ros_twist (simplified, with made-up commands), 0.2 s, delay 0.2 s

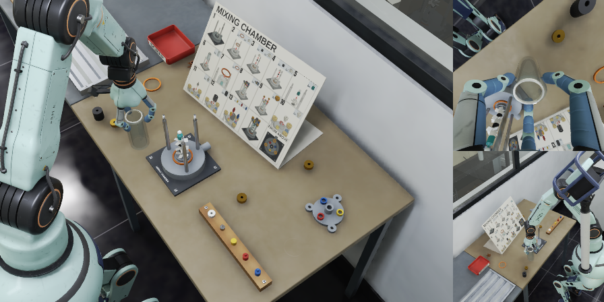R 311 244 110, 0 0 -100, 88 47 0, 53, tips 0 -34 147, 30 17 147, -29 17 147. Base. Camera -9 -684 1235, 33 49 -81, 82 -57 -1

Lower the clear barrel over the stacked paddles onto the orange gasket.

twist: {linear: {x: 0.000, y: 0.000, z: 0.025}, angular: {x: 0.00, y: 0.00, z: 0.00}}
gripper: {position: 0.036}
thumb: {thumb_x: 0.000, thumb_y: 0.000, thumb_z: 0.000}
index: {index_x: 0.000, index_y: 0.000, index_z: 0.000}
middle: {middle_x: 0.000, middle_y: 0.000, middle_z: 0.000}
cmd_vel: {linear: {x: 0.000, y: 0.000}, angular: {z: 0.00}}
